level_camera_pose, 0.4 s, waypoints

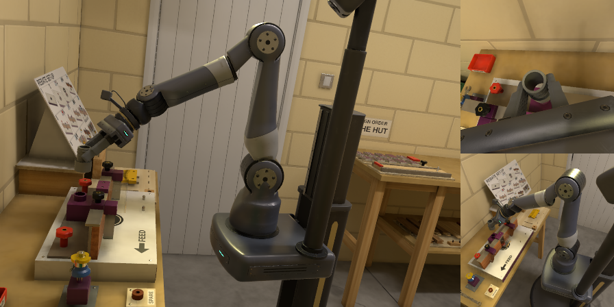R -325 328 1013, -63 65 -42, -55 0 84, 31. Base. Camera 542, 4 26 96, 99 -15 0
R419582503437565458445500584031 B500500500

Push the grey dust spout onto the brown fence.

R418594500437567460447500585000
